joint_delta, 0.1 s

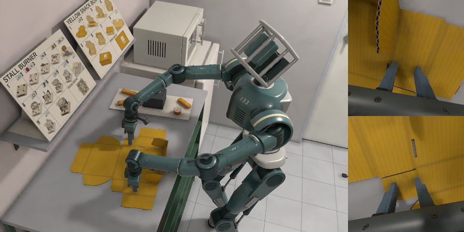R joints 83 18 -98 53 -85 72 -131, 606 -124 18, 4 13 -99, 25 96 14, 35. L joints 79 22 -90 49 -87 78 -168, 605 174 18, -2 -14 -99, 26 96 -14, 34. Torso joints 402. Base. Camera 666 1218 1308, -16 -75 -64, -99 16 5

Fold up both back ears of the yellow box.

R493510501511502497456499 L494550491622486482613499 B500500500
